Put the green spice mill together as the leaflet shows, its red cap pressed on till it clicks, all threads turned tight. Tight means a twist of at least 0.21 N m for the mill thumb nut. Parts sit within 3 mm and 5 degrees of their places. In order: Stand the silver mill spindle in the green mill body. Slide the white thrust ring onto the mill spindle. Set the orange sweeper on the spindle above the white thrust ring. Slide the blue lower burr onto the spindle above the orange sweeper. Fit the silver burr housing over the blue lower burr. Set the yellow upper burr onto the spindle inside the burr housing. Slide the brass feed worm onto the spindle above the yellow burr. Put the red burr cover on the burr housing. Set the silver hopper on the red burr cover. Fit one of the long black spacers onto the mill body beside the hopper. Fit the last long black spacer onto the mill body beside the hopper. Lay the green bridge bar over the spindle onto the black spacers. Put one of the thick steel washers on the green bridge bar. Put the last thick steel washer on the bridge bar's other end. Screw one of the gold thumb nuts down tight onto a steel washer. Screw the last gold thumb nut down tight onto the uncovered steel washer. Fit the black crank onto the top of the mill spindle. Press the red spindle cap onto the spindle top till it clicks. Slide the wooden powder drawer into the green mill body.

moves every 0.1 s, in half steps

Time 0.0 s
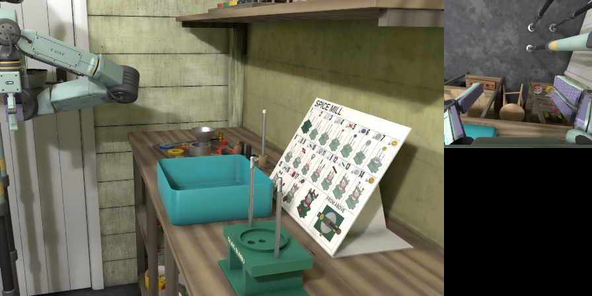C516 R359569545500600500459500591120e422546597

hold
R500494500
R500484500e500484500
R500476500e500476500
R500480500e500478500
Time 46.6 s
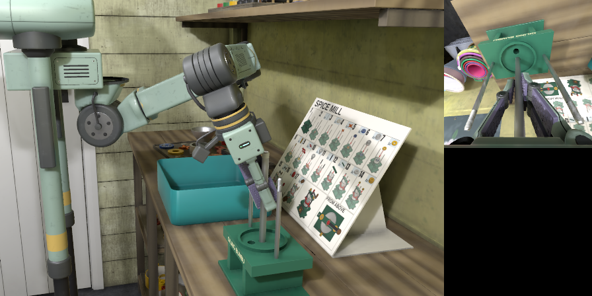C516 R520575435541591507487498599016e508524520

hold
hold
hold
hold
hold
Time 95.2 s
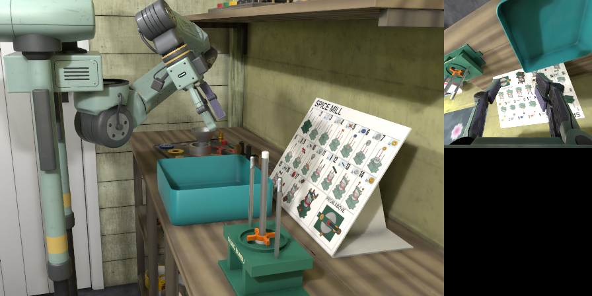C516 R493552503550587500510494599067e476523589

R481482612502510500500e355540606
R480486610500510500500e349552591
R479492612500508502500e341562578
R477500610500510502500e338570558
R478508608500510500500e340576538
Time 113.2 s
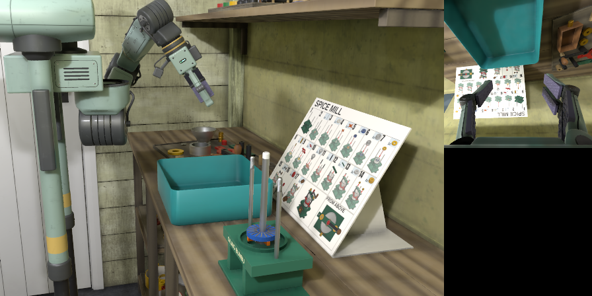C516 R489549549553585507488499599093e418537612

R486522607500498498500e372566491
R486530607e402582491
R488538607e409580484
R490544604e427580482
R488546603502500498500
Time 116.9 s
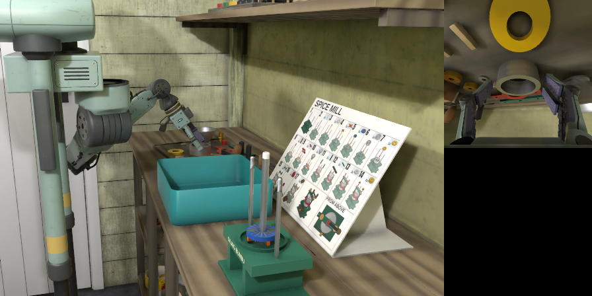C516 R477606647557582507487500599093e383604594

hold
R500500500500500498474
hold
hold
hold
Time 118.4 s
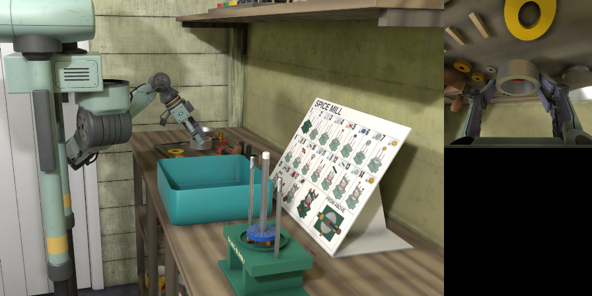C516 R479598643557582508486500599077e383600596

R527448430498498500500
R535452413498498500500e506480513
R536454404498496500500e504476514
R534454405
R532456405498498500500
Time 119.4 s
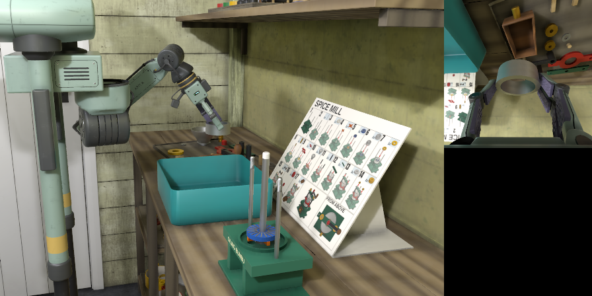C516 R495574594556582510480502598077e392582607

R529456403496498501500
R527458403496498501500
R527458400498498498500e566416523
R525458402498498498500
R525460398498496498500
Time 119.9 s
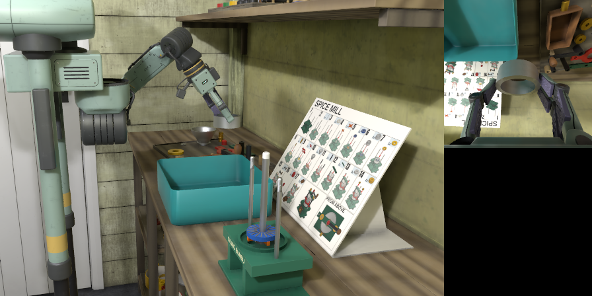C516 R502563568556583510477503597077e409561615

R525464400e579402501
R523468398498498500500e580398491
R522468396496498501500e584398481
R522472396498498498500
R522476394498496498500
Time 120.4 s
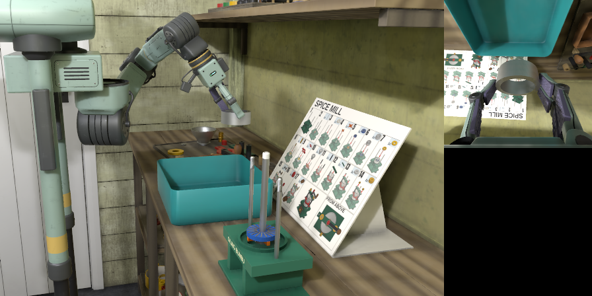C516 R507555541555583512474504596077e431533611

R520476396
R520476392498498500500e605428443
R516478393498498500500e623452437
R518480393496496499500e623462427
R516480391498496498500e624470417
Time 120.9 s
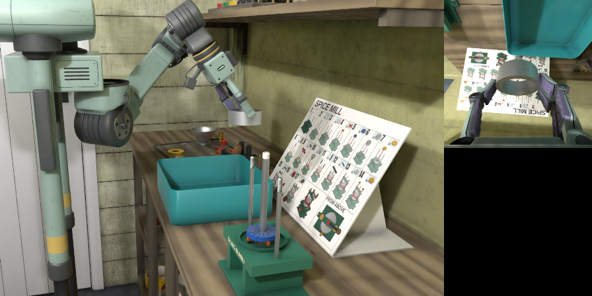C516 R512550512555583512470506595077e460515595

R514482393e619482407
R512482391498498500500e598476400
R512482391498496498500e585478396
R510480392498496498500e580490390
R509482390e572494387
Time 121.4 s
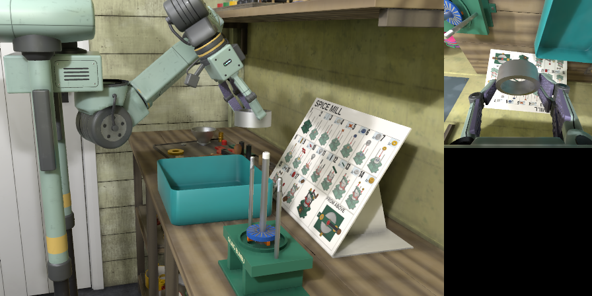C516 R515545483554583513467507594077e486510567

R510486392498498500500e554490390
R508486392498498498500e546496389
R505486390498498498500e539504386
R505486390498498498500e529506385
R504488393498498498500e519506388
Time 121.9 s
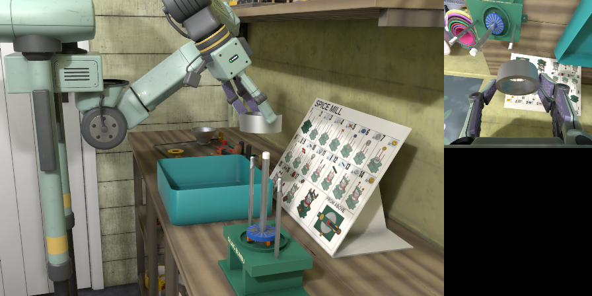C516 R517541454554583514464508593077e497509536

R504490393496498499500e512506391
R504498409498498498500
R503512429498498498500
R502540455
R501570478
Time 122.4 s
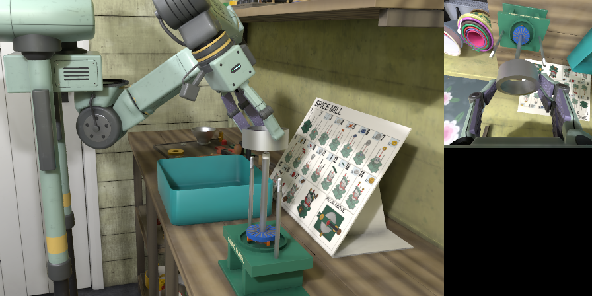C516 R517546435554583514462509592077e499512514

R501594494e523536503
R500604500e523538507
R500606502e525542505
R500598500e522542501
R500576500e516532500
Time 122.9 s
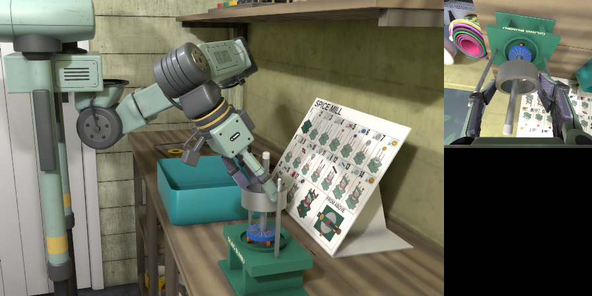C516 R518573435554583514462509592077e505522514

R498554500e512524498
R498532500e508514499
R500520500e504508499
R500510500
hold
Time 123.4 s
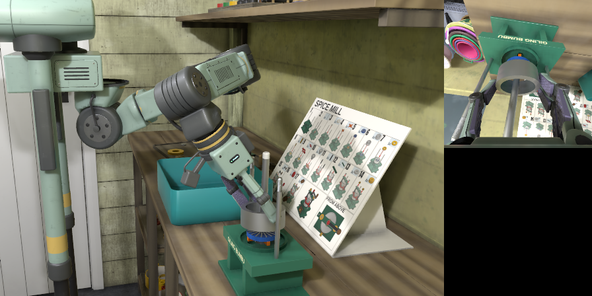C516 R517580435554583514462509592077e507526514

hold
R500500500
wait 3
R500506498504500501500
R500514498510500501500
R499522496512500500500
R499522496512500500500
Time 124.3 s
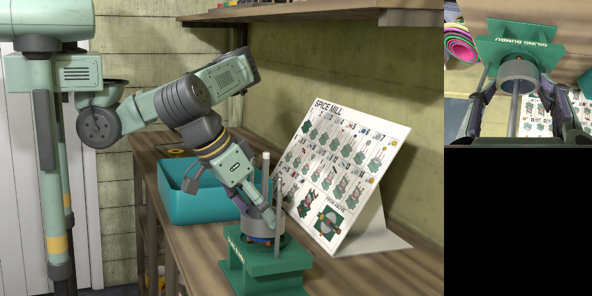C516 R518583435554582519462504592077e507527511

R500520498508500501500
R502518498504500499500
R500514500
R500510500
R498506500
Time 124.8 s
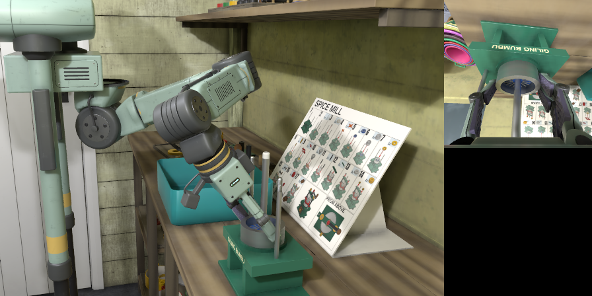C516 R518587434554581522462500592077e507529508

R500504500
hold
hold
hold
R500500500500500500510
R500500500500500500508
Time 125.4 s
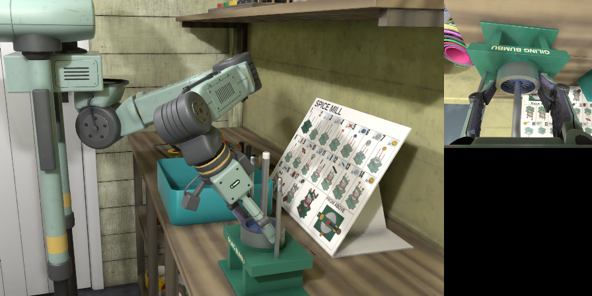C516 R518588434554582522462500592077e508530508

hold
hold
hold
hold
R494492497
R485476494e491484493
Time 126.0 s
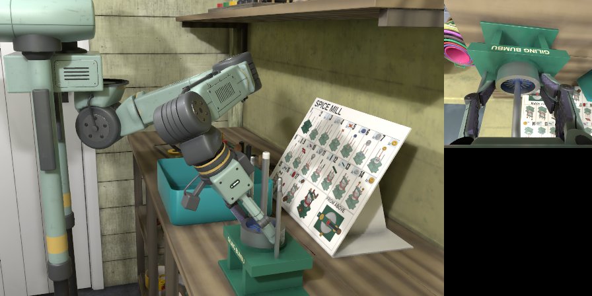C516 R517587434554582522462500592085e507530508

R468460486e486476484
R447448479e480472470
R432454475e479476461
R426466478e479480461
R437476500500500502486
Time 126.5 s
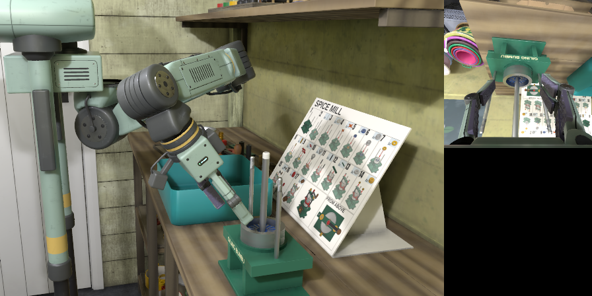C516 R503577429554582522462500592085e503523500

R458476532500502502500
R479472565
R492468592502502502500
R496466605502504502500e508480602
R497468609502504502500e503482609
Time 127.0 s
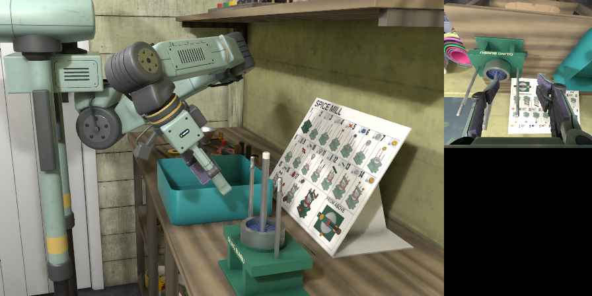C516 R497569446553582520465500594071e504519515

R497466609502502502500e497484611
R497466611503502504500e487484615
R495466610503502504500e478484618
R492468608502502502500e469488617
R491466610502502502500e460492620
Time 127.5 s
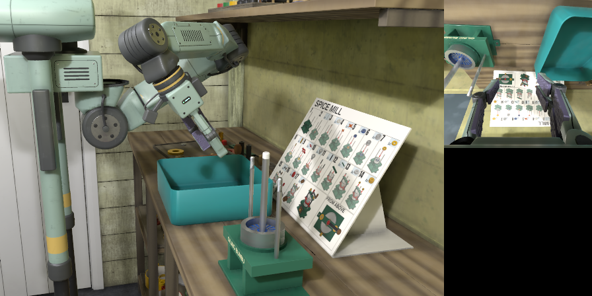C516 R495560475553583519468499595071e500515546

R490468608503502504500e450498622
R490468608503502504500e440502623
R488468609502502502500e429508621
R487468613502502502500e416514622
R487470613502502502500e403522620
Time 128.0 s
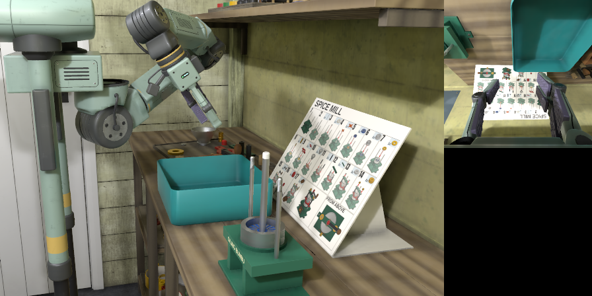C516 R492551504552583518471498596071e483518579

R486474609503502504500e394530611
R484478609503502504500e385540602
R483482611502504502500e378552595
R481488614502504502500e368560586
R481494612502502502500e368566570
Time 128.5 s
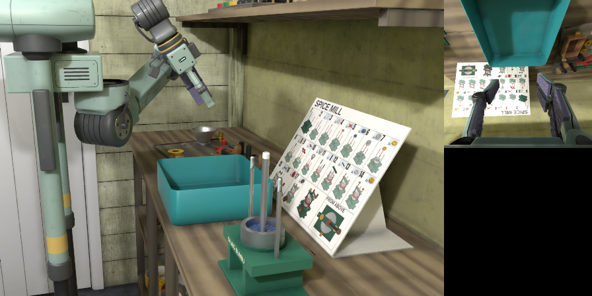C516 R488546532551584517475497597071e453530605

R479500612502502502500e368576556
R477508614502502502500e361582543
R477518610502502502500e348576525
R476528608502502502500e344576507
R476536604502502502500e347574490
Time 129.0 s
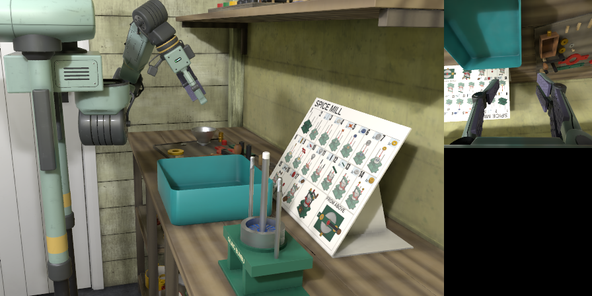C516 R482549561550585516477495597071e416551615

R475540602502504502500e353572475
R475544602e359562460
R475548600502502502500
R473550599502502502500e381538441
R475554596502502502500e371512429
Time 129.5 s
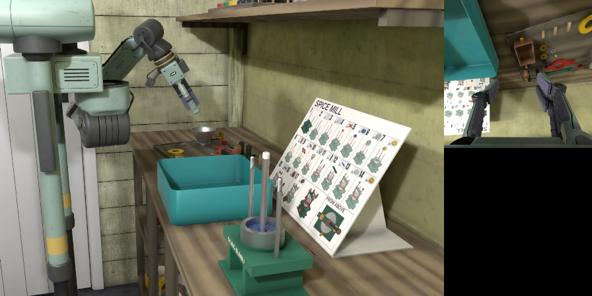C516 R476562588549586515481494598071e383568605

R468552595502502502500e403518436
R470556595e450550458
R473560599502502500500e471564468
R472560595502502502500e482562474
R468560595502502502500e491554477
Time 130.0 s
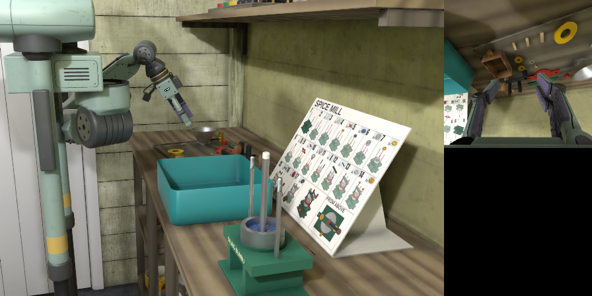C516 R468576613549586514484493598071e368579594

R468560593502502502500e497554480
R468560591502502502500e506554485
R470558591502502502500
R471556587503502504500
R476550574
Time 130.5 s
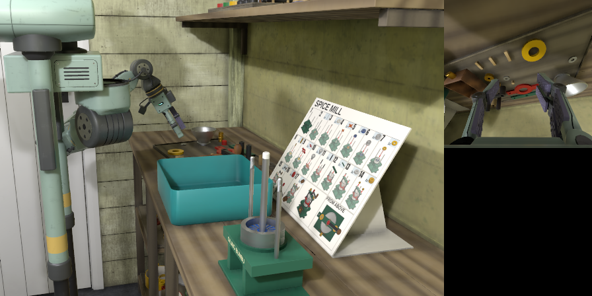C516 R460591636548586513486492599071e368592590

R483538551502500502500
R488526534
R494518517
R499514506
hold
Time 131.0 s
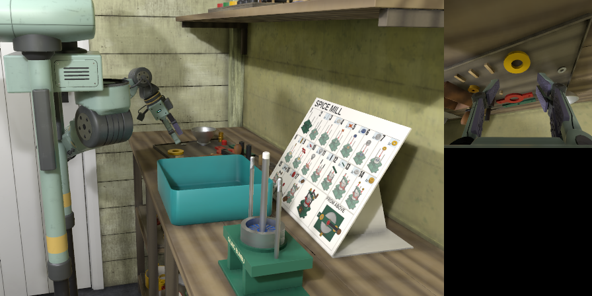C516 R457598644548587514487492599071e369595589

R502504500
hold
R500500500500502500500
hold
R500500500500500500500
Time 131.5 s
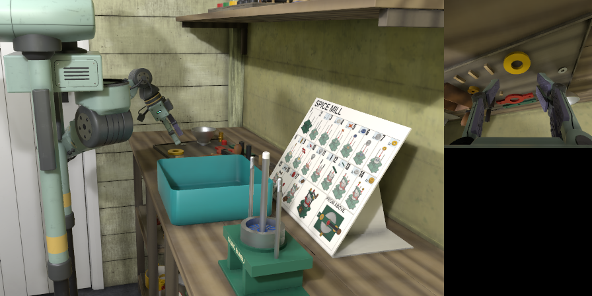C516 R457598644548587514487491599071e369596589

hold
R500500500
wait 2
R500516500
R500532502e509532491
R500540502e518548487
R500538500e525552489
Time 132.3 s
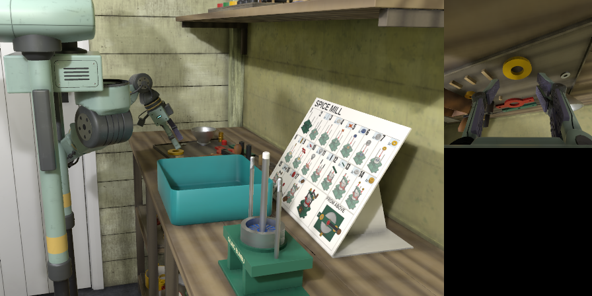C516 R457604645548587514487491599071e371601587

R500528500e523542491
R500520500e517530494
R500510500e510514497
hold
R500500500
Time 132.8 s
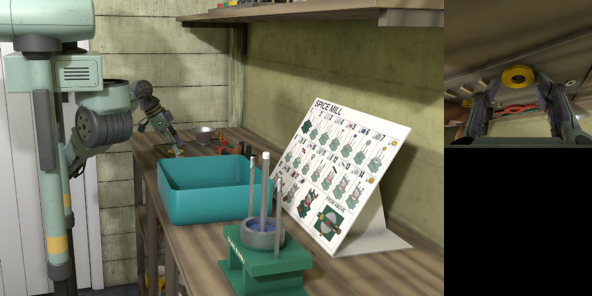C516 R457608645548587514487491599071e375608585

R500500500500500500477
hold
hold
hold
hold
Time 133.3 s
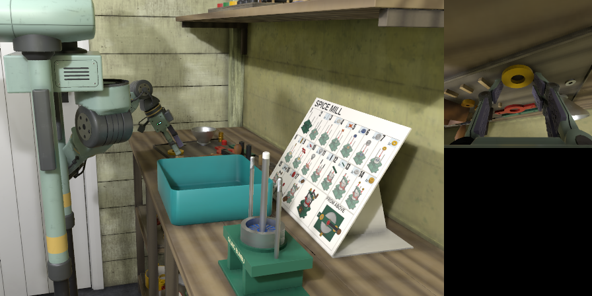C516 R457608645548587514487491599057e375608585

hold
hold
hold
hold
hold
